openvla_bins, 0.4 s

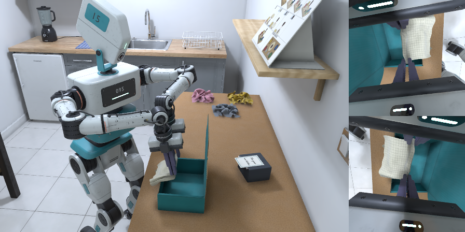R -5 227 1158, 20 88 43, 97 -13 -18, 3. L 8 172 1261, 20 87 44, -97 13 18, 10. Base. Camera 1673, 0 -88 -47

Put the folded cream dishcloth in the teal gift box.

151 151 137 128 136 112 2 151 151 138 126 136 113 11 128 128 128
